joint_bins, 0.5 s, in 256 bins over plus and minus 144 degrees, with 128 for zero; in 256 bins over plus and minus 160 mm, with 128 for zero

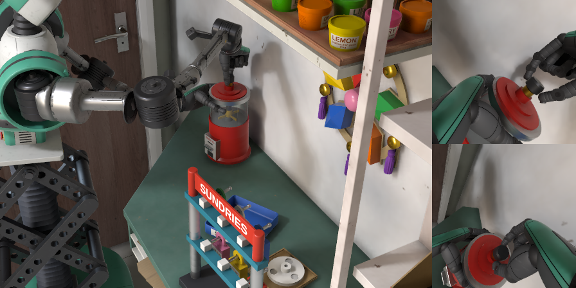R joints 99 34 -84 82 100 -62 -14, 571 -42 270, 1 0 -100, 49 87 1, 20, tips 16 23 124, 16 71 125, 6 45 63, -10 42 56, -22 42 51. L joints 41 15 -66 101 -40 -77 161, 567 -40 190, 84 -51 -17, -52 -85 0, 96, tips 15 14 122, 21 -111 120, 4 -110 124, -13 -109 121, -28 -103 103. Torso joints 278. Base. Camera 72 -1568 1147, 24 79 -57, 96 -29 0

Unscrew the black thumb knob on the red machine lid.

135 123 120 137 102 115 193 59 127 127 128 127 129 128 128 128 135 128 127 133 129 126 132 128 128 128 128 128 128 128 252 128 128 128 128 128 128 128 128 128 128 128 128 128 128 128 128 128 128 128
